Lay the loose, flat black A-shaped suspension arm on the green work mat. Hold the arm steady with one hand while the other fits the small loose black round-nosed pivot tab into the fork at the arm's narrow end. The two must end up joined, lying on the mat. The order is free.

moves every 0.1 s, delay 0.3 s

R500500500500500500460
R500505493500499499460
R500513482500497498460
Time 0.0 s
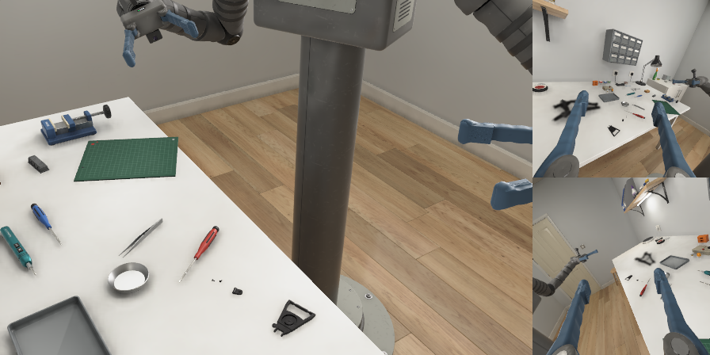C533 R449587502539507408412532466124e471615622 L564582385400507503503496600124e648597462

R502522466500495497460
R506530452500492496460
R513534442500490496460
R520534438501488497460e468520447
R528531438502486499460e469518443
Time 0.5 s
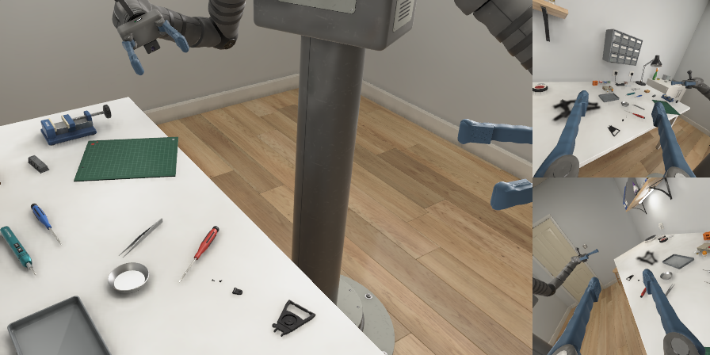C533 R449592494542505410414534462084e468617619 L564582385400507503503496600124e648597462

R535527439503485500460e470515439
R541525441504484502477e471511438
R546522443504483504500e473507436
R550520446504483507500e475503433
R553519449505482509500e478499431
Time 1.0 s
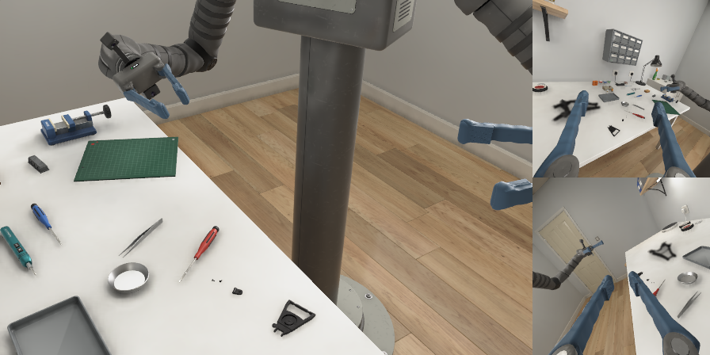C533 R460606468560505420425538446025e454625596 L564582385400507503503496600124e648597462

R556519452505481511500e480495428
R558520455505480513500e483490425
R560522458506479516500e485484422
R561524462506478520500e487477419
R557527467507477524500e490470418
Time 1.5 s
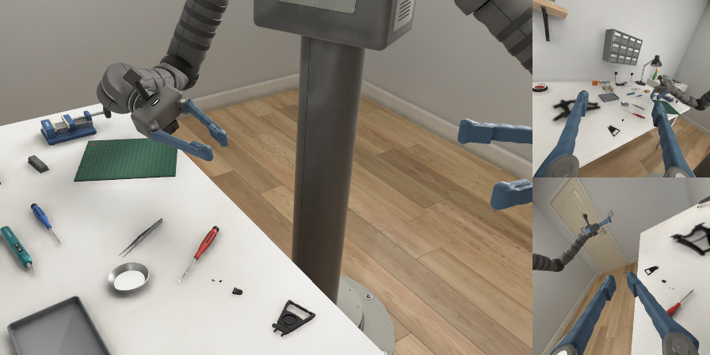C533 R482615445578516440438534429022e444627567 L564582385400507503503496600124e648597462

R551530472507478527500
R540531477507479529500
R528532480506481530500
R514532482505483532500
R502531484505485533500
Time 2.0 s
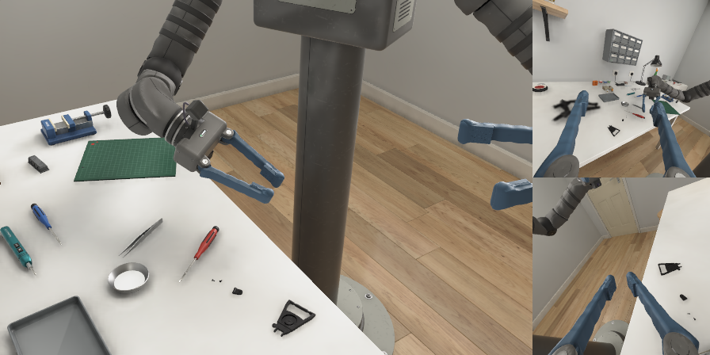C533 R507626430583547471456525414022e439617532 L564582385400507503503496600124e648597462

R490528484504487534500
R479525484504489534500
R467520482503491535500
R458514481502493536500e514454463
R453512478501495535500
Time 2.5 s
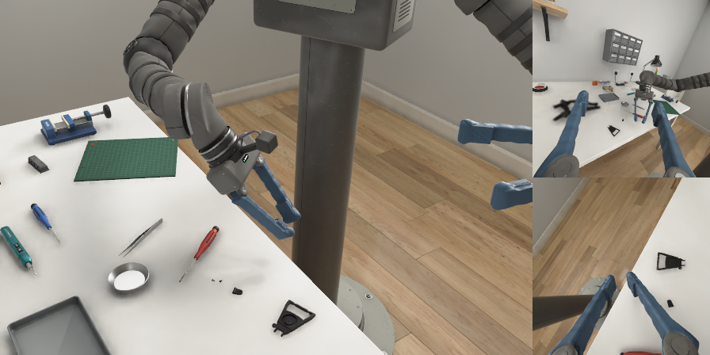C533 R510640422557582494469514406022e440597504 L564582385400507503503496600124e648597462

R454514474501496533500
R464519473501497525500e532469473
R481523475500499516500
R495523480
R503520486
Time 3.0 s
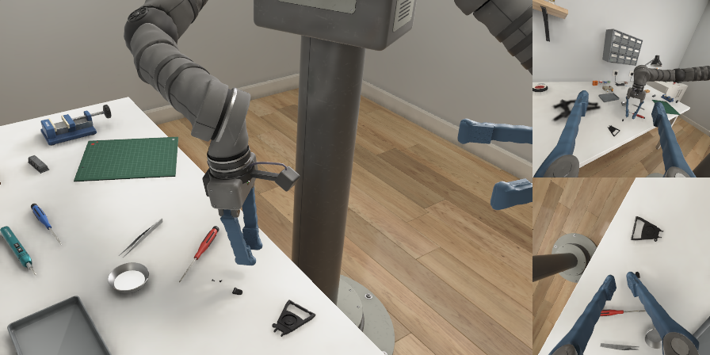C533 R492647413510600500474503404022e447578488 L564582385400507503503496600124e648597462

R505514491
R503508495
R502504498
hold
hold
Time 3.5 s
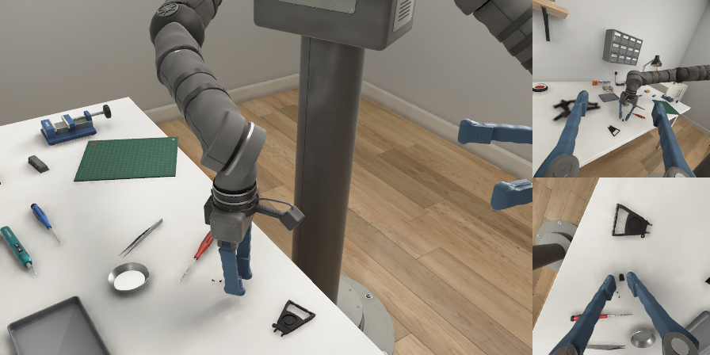C533 R490655405500600500474500403022e460575482 L564582385400507503503496600124e648597462

hold
R500501500
R500503500500499500500
R499505500
R499506500
R498507500
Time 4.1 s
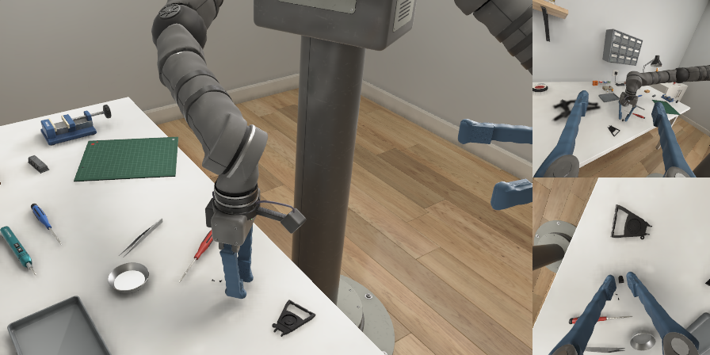C533 R490656405500600500474500403022e461575482 L564582385400507503503496600124e648597462

R499507500
R500507500
R500507500
R500507500
R500500500
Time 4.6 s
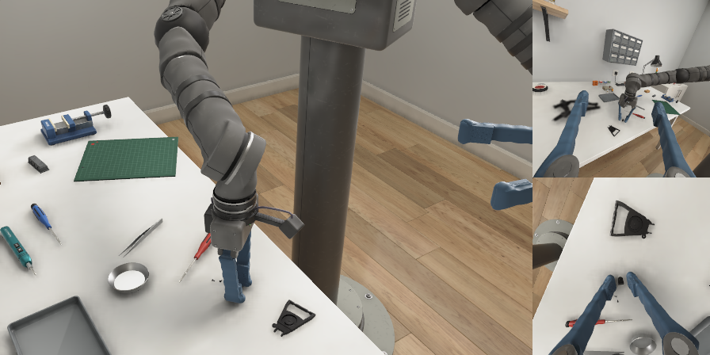C533 R490659405500600500475500403022e462576482 L564582385400507503503496600124e648597462

hold
hold
hold
hold
hold
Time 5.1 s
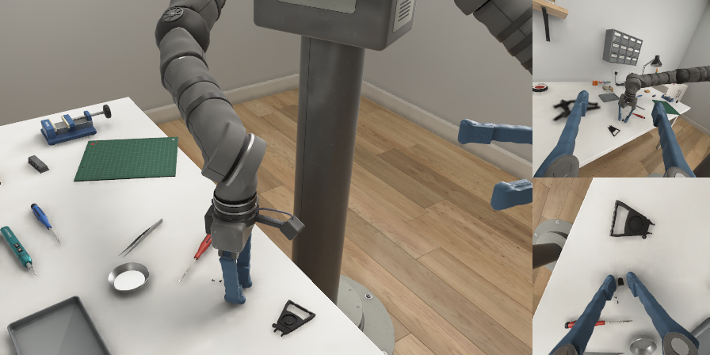C533 R490659405500600500475500403022e463576482 L564582385400507503503496600124e648597462

hold
hold
R500501500500501500500
R500503500
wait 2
R500503501500500500490
R500503501500500500490
R500503501500500500490
hold
R500503500500500500490
R500502500500500500494
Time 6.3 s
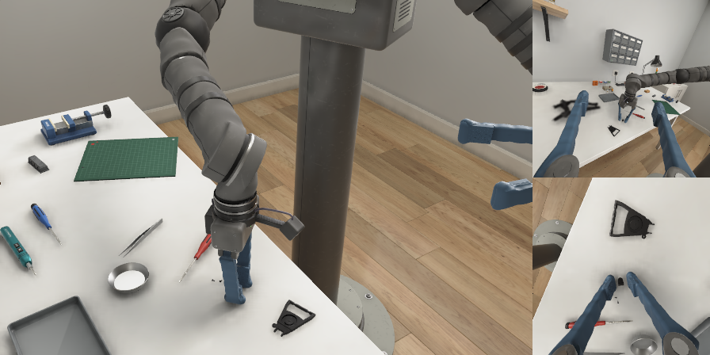C533 R490659405500600500474500403022e463576482 L564582385400507503503496600124e648597462

R500502500500500500495
R500502500500500500495
R500501500500500500495
R500497500
R500491500
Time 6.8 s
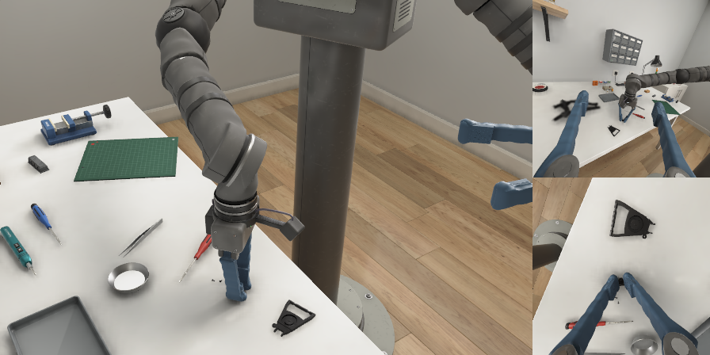C533 R490660405500600500474500403009e463577482 L564582385400507503503496600124e648597462

R500482500
R500478500
R500483500
hold
hold
hold
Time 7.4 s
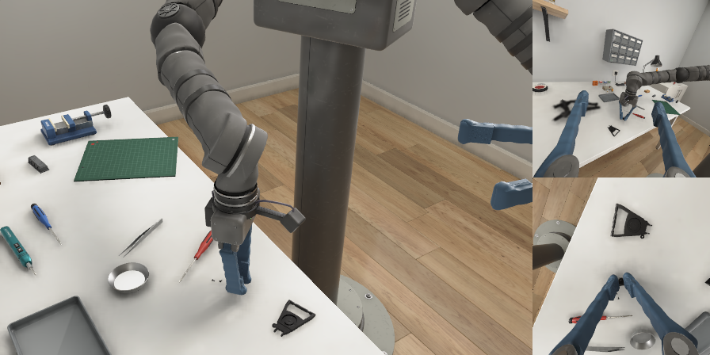C533 R490655405500600500474500403009e460574482 L564582385400507503503496600124e648597462

hold
Re500493498
Re499485495
Re499479494
Re499475493
Re500467491
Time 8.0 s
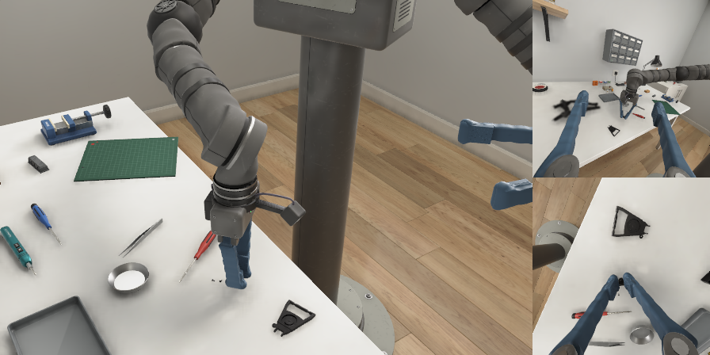C533 R490653405500600500474500403009e459573482 L564582385400507503503496600124e648597462

Re502465490
Re504474493
Re507475493
R498497501e504472494 L499501500500500499460
R491492510500500499500e486472500 L496506501500498494460
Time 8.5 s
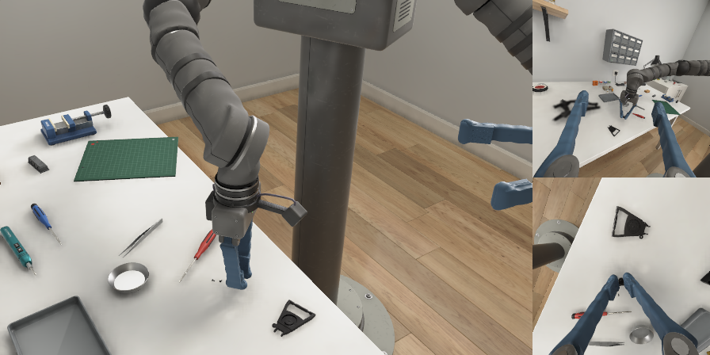C533 R490653405499600500474500403009e459563479 L564582385400507503503496600124e648597462

R486486518499500496500 L491512502501496487460
R495483524498502487500 L487520503501493478500
R511482523496503477500 L483525503501491472462
R527483516494504469500 L482528503500489469500
R534484510493506466500 L481529503500487468500
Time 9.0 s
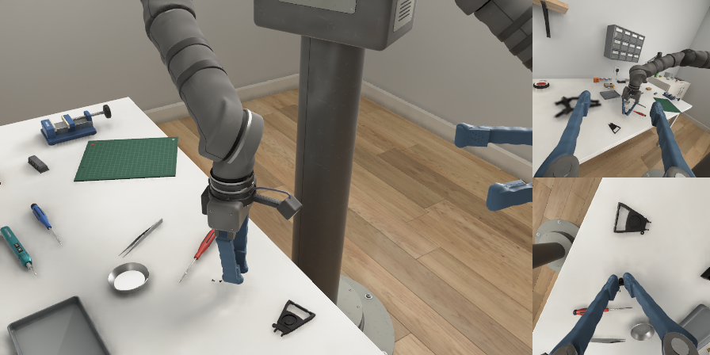C533 R488651408501600499474499403009e456552478 L563584385401513501501495600106e649596463

R533482503492508465500 L481529503499486468500
R528479500492510466500 L481528503498485469500e510453477
R519477497492511470500 L483525503498486472500e505452472
R513477496492511474500 L485521502497487476500e499448468
R508478496493511477500 L488519502497488480500e495446466
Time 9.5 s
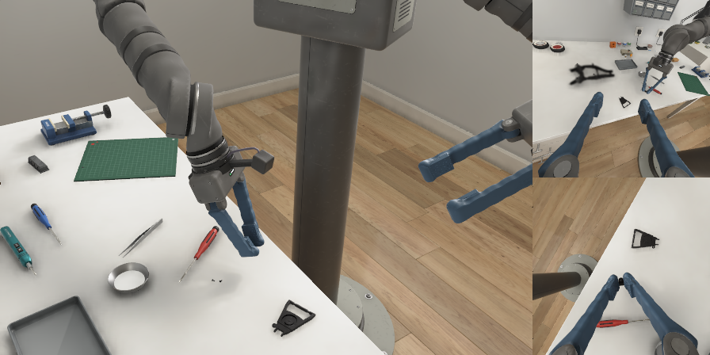C533 R497643415539591489468503405009e432557490 L555596387418555486482498598068e657582460

R504480496495510481500 L491516502497489483500e490462471
R499483497496509485500 L494513501497490486500
R497484496496509488500 L495511500497492488500
R497486497496508489500 L493512501497493488500
R495484496496509488500 L491513502498492488500
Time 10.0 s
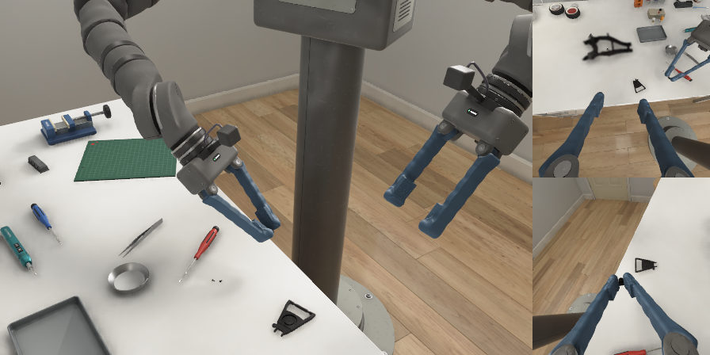C533 R503634414567569472455508411009e421570503 L548606388446579470466512593068e657561447

R492482496497510486500 L488517503499490487500
R487479495496512485500 L484521504500488487500
R484477495496513484500 L481524505500487486500e453515467
R476473495495517482500 L474533507506484489500e448506464
R467469495495520479500 L465543509513481493500e442507466
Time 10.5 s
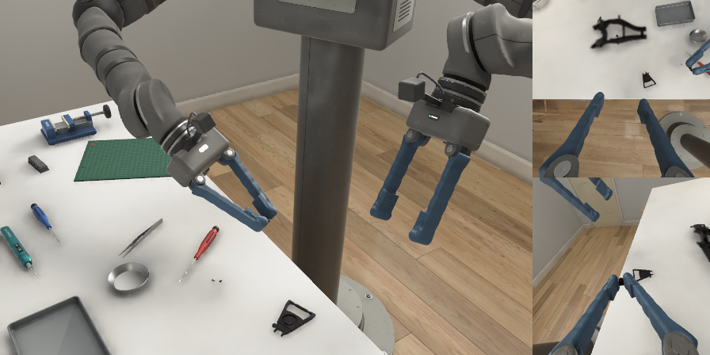C533 R501627412574554459445513417009e416577512 L545611388466585461457522587068e646570438

R454467496496524477500 L457553512520478496500e437513470
R444468498496527477500 L454557513522478498500e437511475
R437470501496528477500 L458556513522479497500e441505479
R433473504496528478500 L462554512520482497500e446503484
R429479508498527480500 L471548509517486496500e455506490
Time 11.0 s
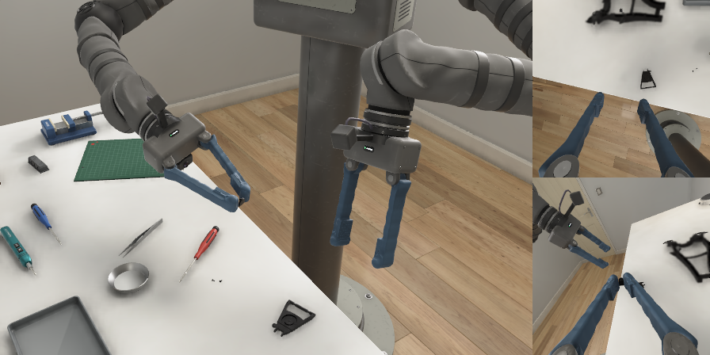C533 R490615410572530437430525433009e411586527 L533627391487594467439519577068e623577424

R426484512501528482500 L479540507513491497500
R425488517501527483500 L487530505510494497500
R425490519500527483500 L492522504507497498500
R426496524501526484500 L495513502
R428500528503525486500
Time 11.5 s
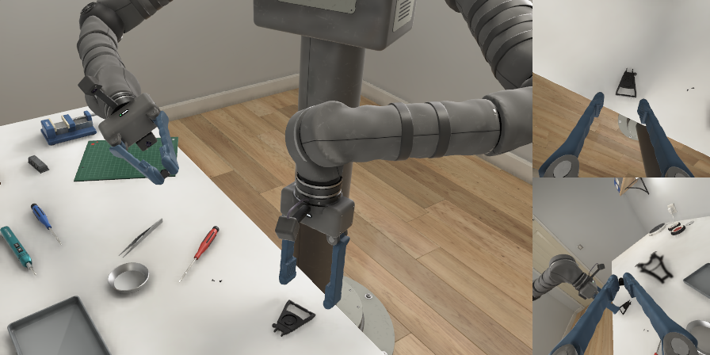C533 R460604412546509412420548464009e405590549 L517649396498600493422503562068e600579418

R429504533505525487500
R430507536505525488500
R432509539506525488500
R435511542506524489500
R438513546508523490500
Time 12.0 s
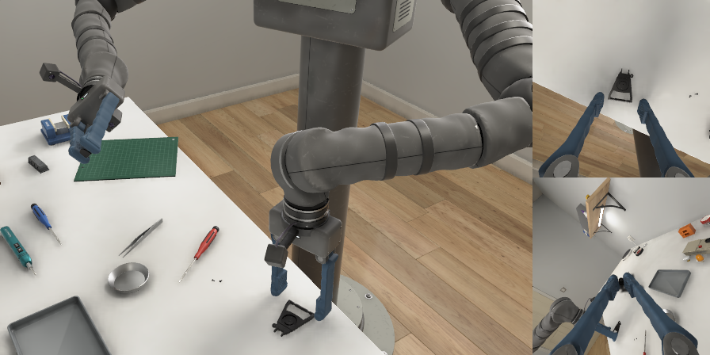C533 R428602423510506401425566496009e399582566 L515655397500600500420500560068e595582418

R442515550509523490500
R446517554510523491500
R450519557511524491500 L500501500
R455520561513523492500
R460521564515522492500
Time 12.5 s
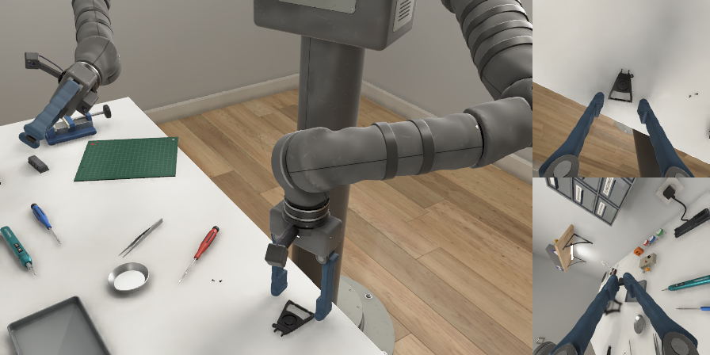C533 R400606442477517404442576527009e397573583 L515655397500600500420500560068e595582418

R467523568517521493500 L500500500
R472524570519520493500
R480523573521519494500
R487522574523518495500
R496522576526516496500
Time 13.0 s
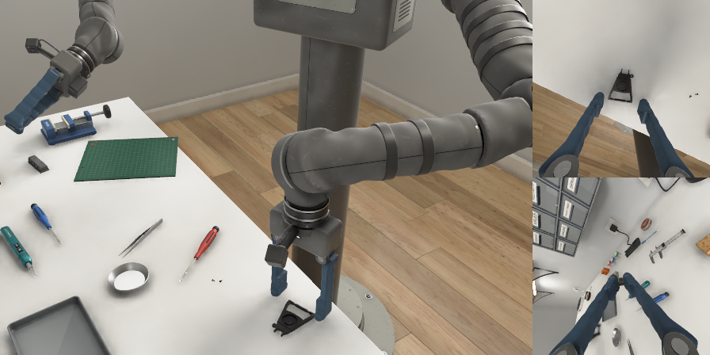C533 R381615468451538422466574558009e398562596 L515656397500600500420500560068e595582418

R502521576528514497500
R504519574528511497500
R503517570526508498500
R496512558520505499500
R488508545512503499500
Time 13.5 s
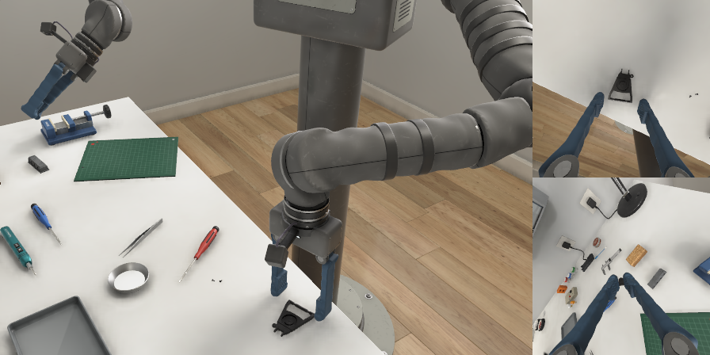C533 R375625501438563454489551586009e400551606 L515656397500600500420500560068e595582418

R484503530506502499500
R485501520
R490500511501500500500
hold
hold
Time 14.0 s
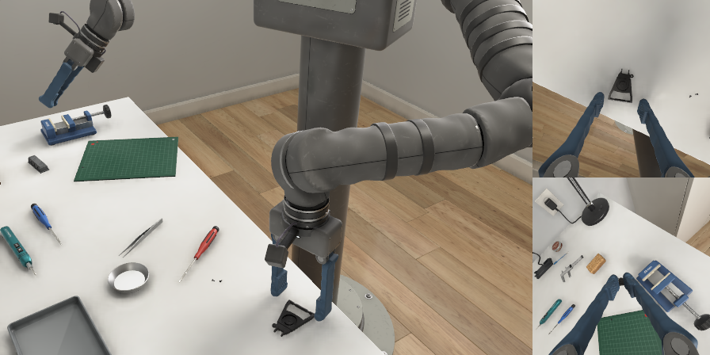C533 R373629525436574478497527596009e404543613 L515656397500600500420500560068e595582418

hold
L502503499
L503507499
L504511499
L502512500
L501509500
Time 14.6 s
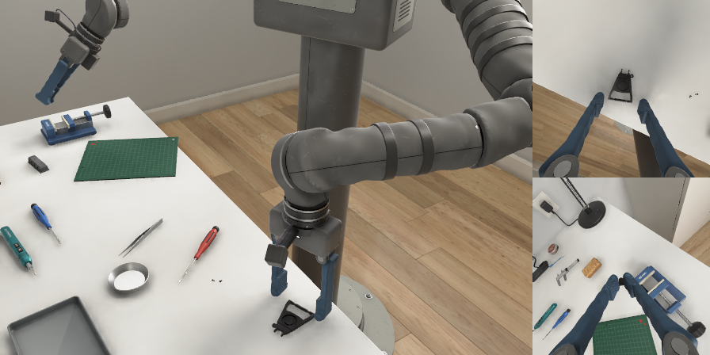C533 R370629528436574478497526597009e405541615 L515656397500600500420500560068e595582418

hold
L500503500500500500490
L500503500500500500490
L500503500500500500490
hold
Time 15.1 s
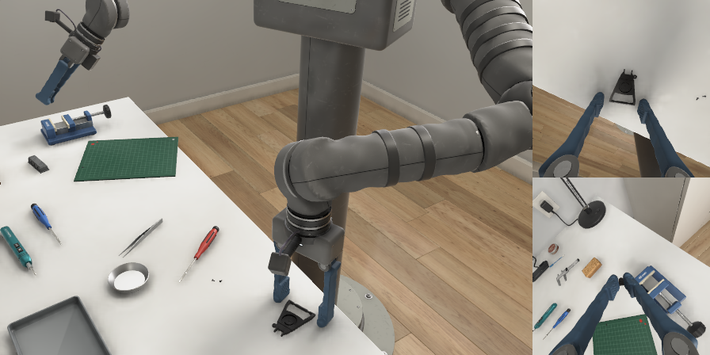C533 R371629528436574478497526597009e405541614 L516659396500600500420500560068e596584419

L500503500500500500477
hold
hold
hold
hold
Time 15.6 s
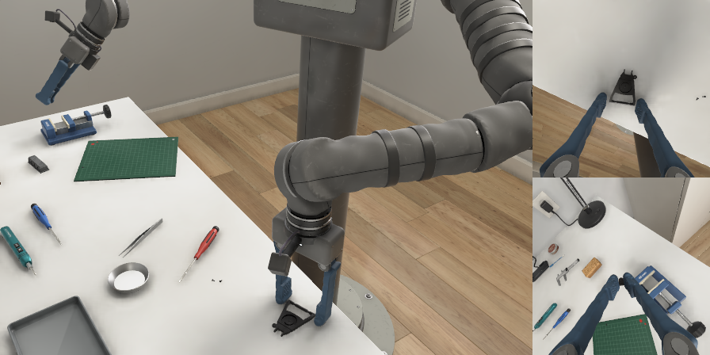C533 R371629528436574478497526597009e405541614 L516659396500600500420500560051e596584419

L500498500
L500492500
L500484500
L500478500
L500483500
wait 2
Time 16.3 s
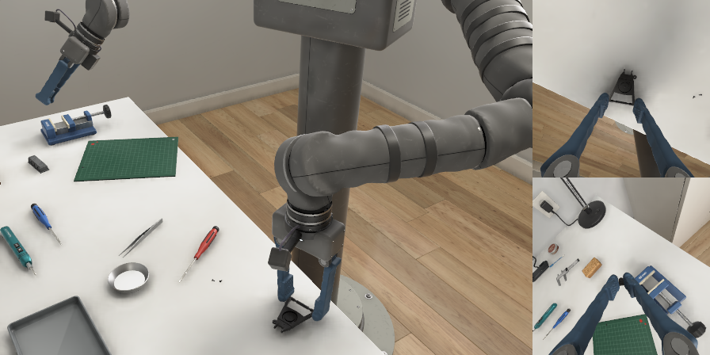C533 R371629528436574478497526597009e405541614 L516656396500600500420500560049e596582418

hold
L493493509499501503500
L485485519497503506500
L473478534495507509500
L466475544493513511500
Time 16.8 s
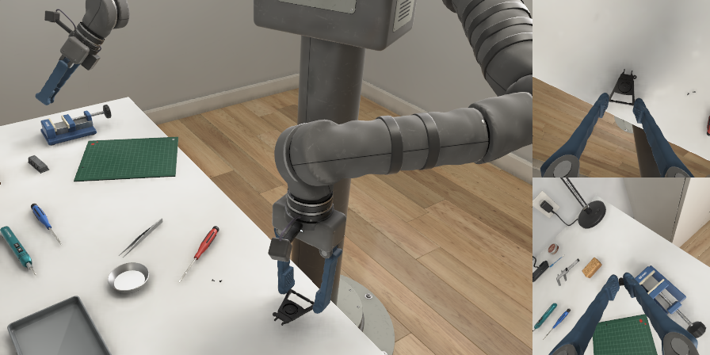C533 R370629528436574478497526597009e405541614 L516652396500600500420500560049e597580418

L460476552492518512500
L458478556491522513500e489500498
L456480557489524512500e483499497
L455480557488525512500e476493494
L456481557487525511500e468487492
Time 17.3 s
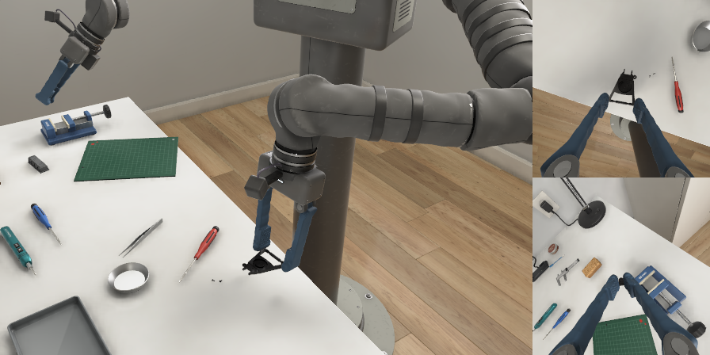C533 R370629528436574478497526597009e405541614 L503643413485598492431496572049e597581418

L456481557486525510500e460478490
L456484558486525508500e448472491
L457488559487525505500e436467494
L457497559490524499500e425463500
L459506558493524493500e419468509
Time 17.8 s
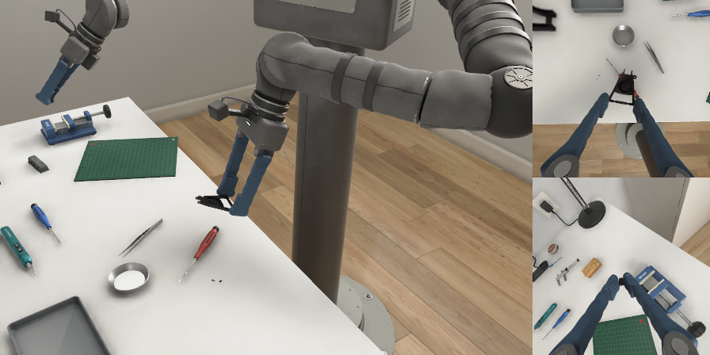C533 R370629528436574479497526597009e405541614 L484635438464592482463504593049e585577415

L459514558496524489500e420480519
L460517559498525487500e425492528
L460518559499525487500
L460518559500525487500
L460519559501525488500
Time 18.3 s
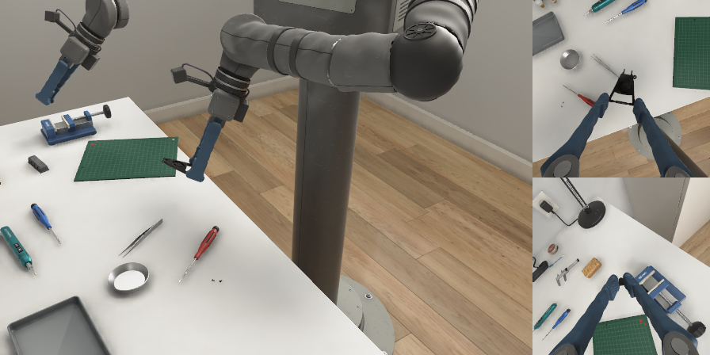C533 R370629528436574479497525597009e405541614 L465636463463592484499517599049e553563417

L460520558502525489500
L463524554503523489500
L467528548504519490500
L475529538505513492500e473525542
L482526528505509494500e484526534
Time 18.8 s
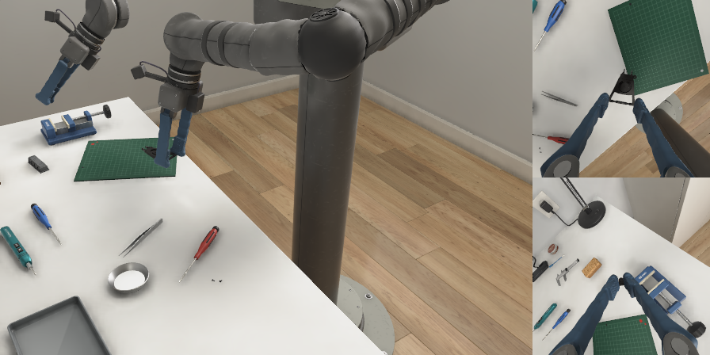C533 R370629528436574479497526597009e405541614 L448645489478598495539513591049e524564434

L489522518504505496500
L492516512503503497500
L496510506
L498504503501501499500
hold
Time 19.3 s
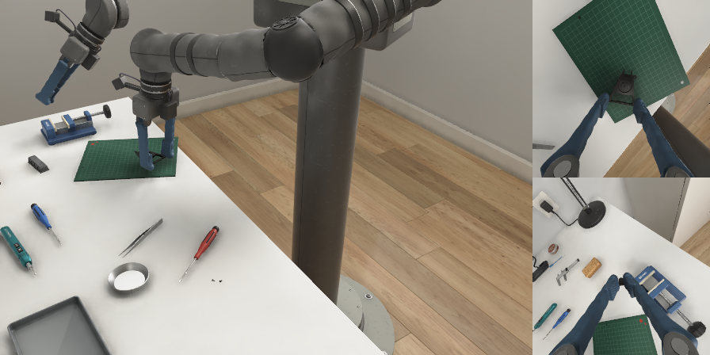C533 R370629528436574478497526597009e405541614 L438656503490599505555502583049e511572452

L500500500
hold
hold
hold
L500500500500500500519
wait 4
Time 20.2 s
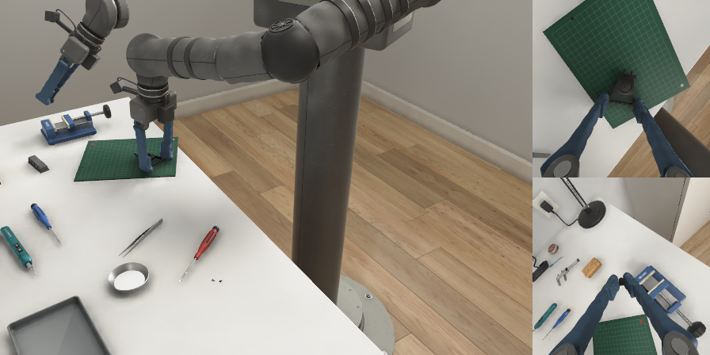C533 R370629528436574478497526597009e405541614 L438658504492599506556500583049e510573455

hold
R506500498498501499500 L500498500
R518501495494503498500 L500495500
R533502490490506496500 L499493500502500503500
R547503486486509494500 L499493501504500507500
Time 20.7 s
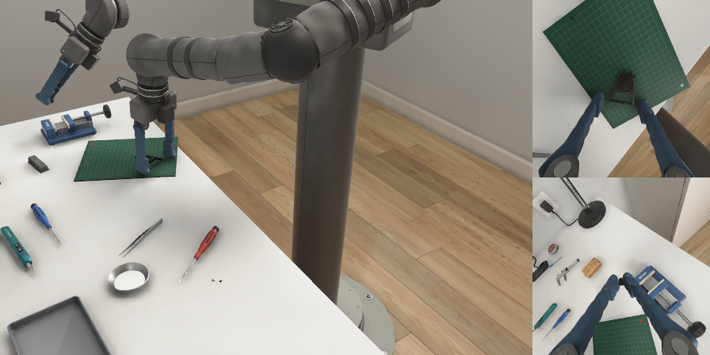C533 R370629528436574478497526597009e405541614 L438658504492599506556500583068e510573455

R553506484487511491500 L498494501508500511500
R553510485489511488500 L498495502510500515500
R549515486494511484500 L497496502512500517500
R545518488497510482500 L497496502513500518500
R540520489501510480500 L497497502513500518500
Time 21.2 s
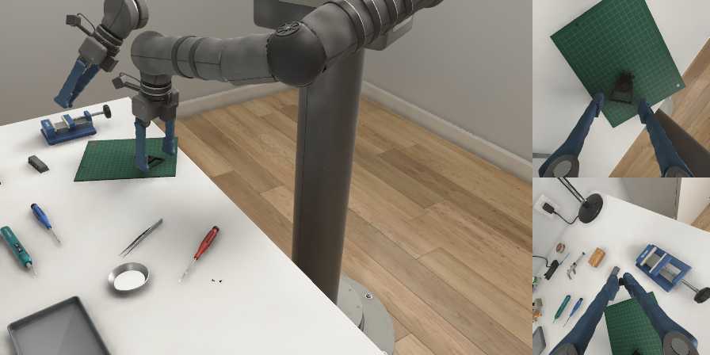C533 R385630524439575473508539592009e403544612 L437655504485598510556500583068e514574451

R536522491503509480500 L497499501513500518500
R532523492505508479500e493516479 L497501502513500519500
R530523493506508480500 L498502501513500519500
R529523493507508480500 L498502501510500516500
R529523494508507480500
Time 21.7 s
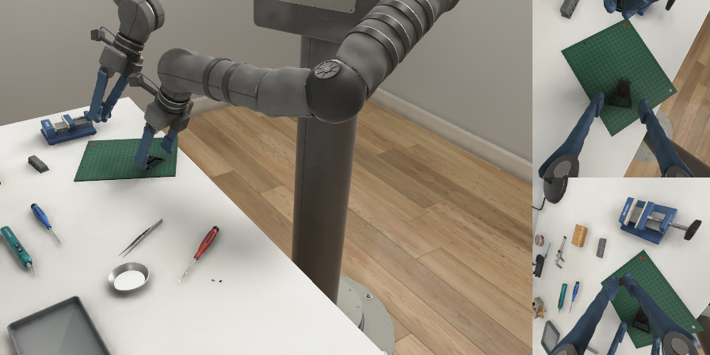C533 R404638518456587478533538587009e400555605 L436653505461588527556500583068e530586440

R526522495508506480500 L499500501503500504500
R522521495508505482500
R518518496507504484500
R513515497505503488500
R508510499503501492500
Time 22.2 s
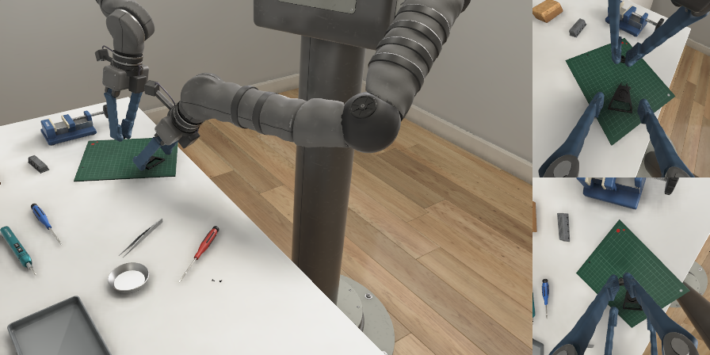C533 R417648516483598492551516585009e397562595 L435654506445575537556500583068e542597439

R504506500502501496500
R502502500501500498500
hold
hold
hold
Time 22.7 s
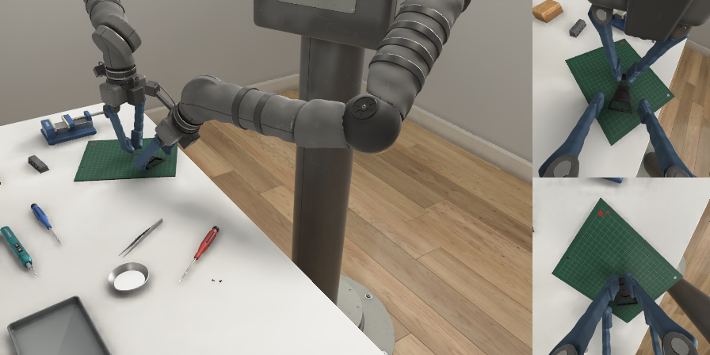C533 R422654514499600499556501583009e397565591 L435654506445574538556500583068e543597439

R501502501500502500500 L500503501500501500500
R502505503500503500500 L500506501500502500500
R502507503 L501508501
R501506502 L501507500
L500505500
hold
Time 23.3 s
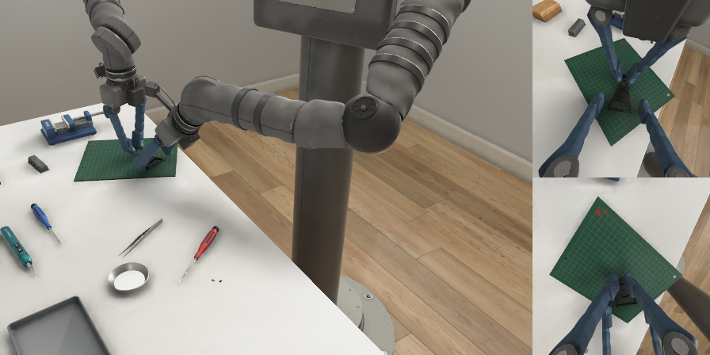C533 R423655515500600500557500582009e397566591 L435655506445574538557500582068e543598439

hold
L500502500500500500490
L500502500500500500490
L500502500500500500490
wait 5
L500502500500500499490
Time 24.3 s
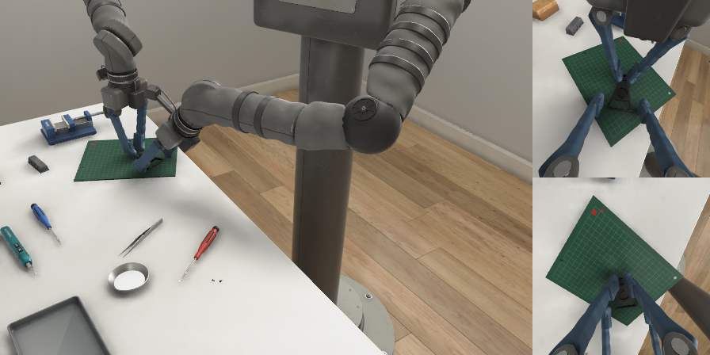C533 R423656515500600500558500582009e397566591 L435656506445574539558500582068e543598440

L500502499500500499490
L500502499500500500490
L500502499500500500490
hold
L500502500500500500496
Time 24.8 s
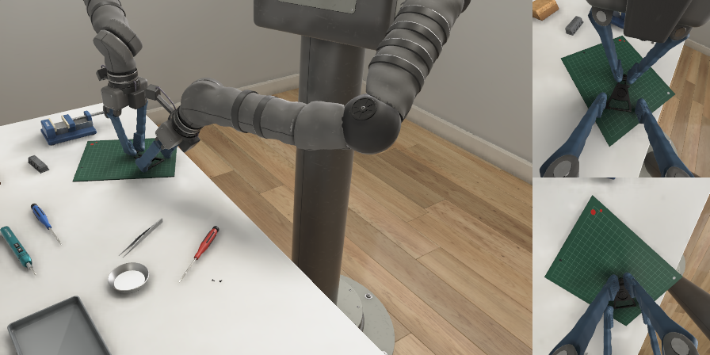C533 R423656515500600500558500582009e397566591 L435656506445574539558500582058e543598440

hold
hold
L500503500500500499500
hold
hold
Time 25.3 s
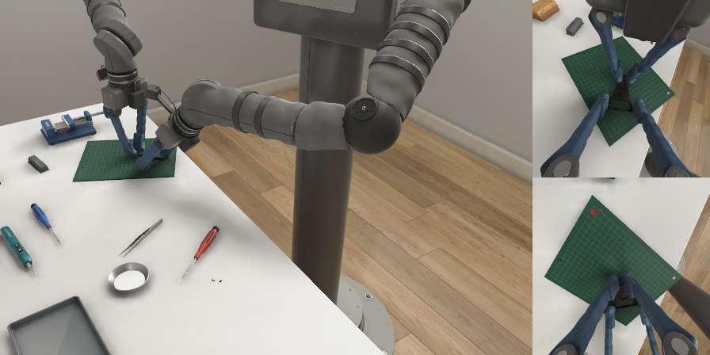C533 R423656515500600500558500582009e397566591 L435656506445574539558500582049e543598439

hold
R499501499500497500500
R497502498500494500500
hold
R498501499500497500500
hold
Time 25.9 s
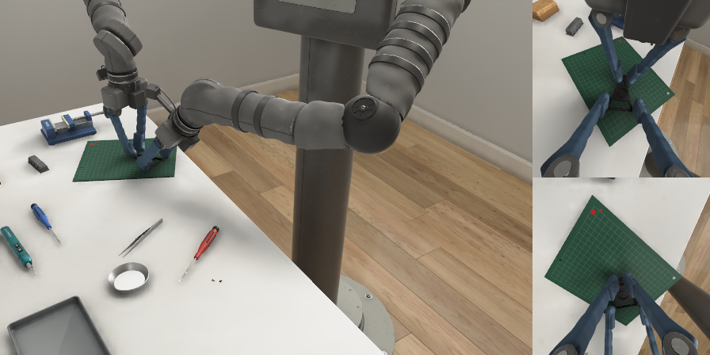C533 R423656515500600500557500582009e397566591 L435656506445574539558500581048e543598439

hold
R500500499
hold
R500501499
R500502500
R500503500
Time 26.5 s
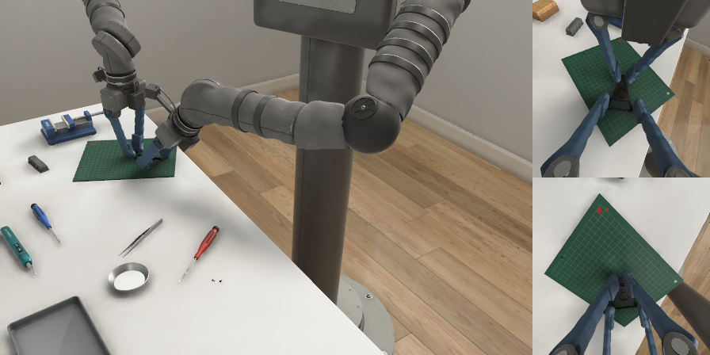C533 R422657515500600500553500585009e397566590 L435656506445574539558500581048e543598439

R500504500
hold
hold
hold
R500501500500500500511
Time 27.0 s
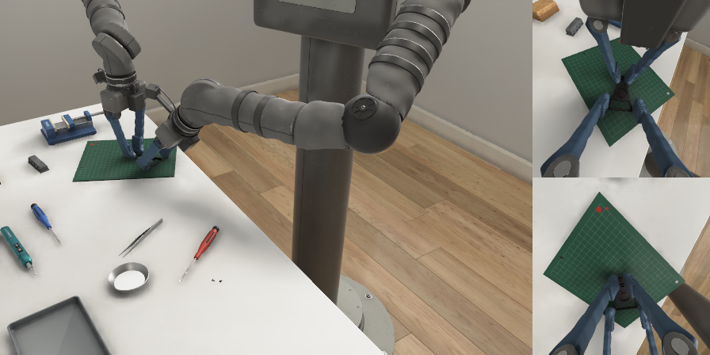C533 R422658514500600500553500585009e397567590 L435656506445574539558500581048e543598439

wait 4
R500500500
hold
hold
R499498500
R499495500
R497493501
R493492504
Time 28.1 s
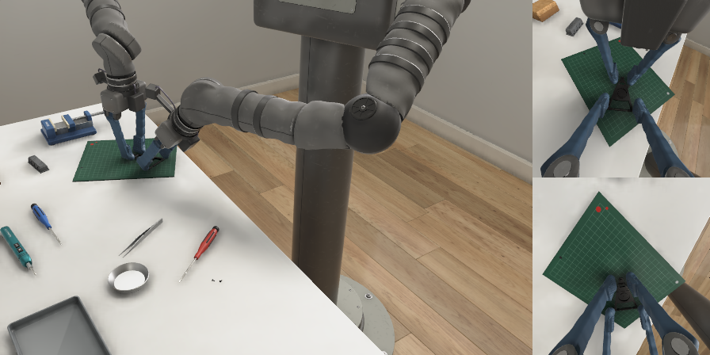C533 R422658515500600500553500585020e397567590 L435656506445574539558500581048e543598439

R492494505
hold
R498499501
hold
hold
